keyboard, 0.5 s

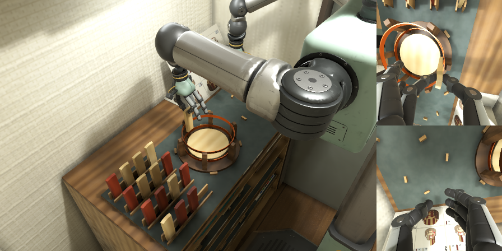R 167 752 1120, 0 100 0, -69 0 -73, 24, tips 0 -22 145, 23 20 146, 0 20 146, -23 20 146. L -46 766 910, 11 99 -9, -79 14 60, 5, tips 0 13 144, 23 -77 145, 0 -9 147, -23 -78 145. Base. Camera 951, -4 68 73, 100 5 0

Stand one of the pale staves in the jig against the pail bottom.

L> f34 x5 thumb 0 1 1 middle 0 -2 2
